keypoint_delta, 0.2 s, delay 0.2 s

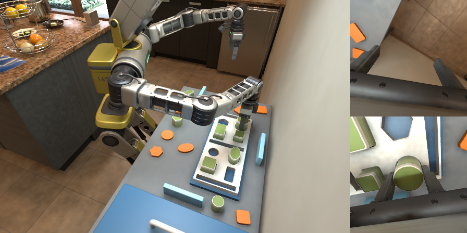R 314 699 721, 0 100 0, 37 0 93, 53. L 313 535 1106, 0 100 0, 4 0 100, 110. Base. Camera 767, 0 68 74, 100 0 0

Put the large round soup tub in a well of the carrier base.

R500513500504499509497499491 L500500500 B500500500
